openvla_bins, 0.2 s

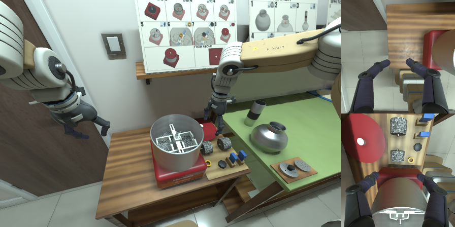R 194 55 544, 0 79 62, 25 60 -76, 88, tips 0 -53 146, 0 52 147. L -254 70 379, -8 62 78, 96 -15 22, 35, tips 0 26 146, 0 -26 147. Base. Head -14 38. Camera 616, 0 -79 -62

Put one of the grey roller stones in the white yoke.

134 154 152 128 128 128 179 128 128 128 128 128 128 128 128 128 128 128 128 73 128 128 128 128 128 128 128 128 128 128 128
